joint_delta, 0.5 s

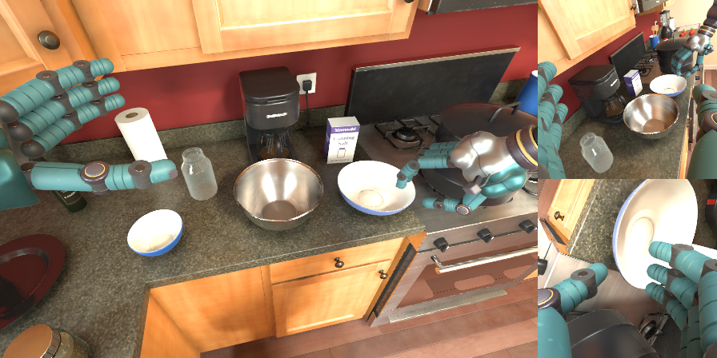R joints 15 29 -11 125 91 16 -149, 658 -282 113, 47 31 -83, 69 45 56, 61, tips 0 -46 232, 37 44 234, 0 44 234, -37 44 234. L joints 43 28 -3 99 65 90 -65, 647 382 435, 46 -88 -7, -86 -43 -26, 202, tips 0 120 232, 37 -117 234, 0 -117 234, -37 -117 234. Torso joints 224. Camera 227 211 644, 73 -11 -67, -19 -98 -5

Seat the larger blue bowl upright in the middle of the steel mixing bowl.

R487539478524687533310478t500514500i500488500m500488500r500488500 L500500500500500499500500
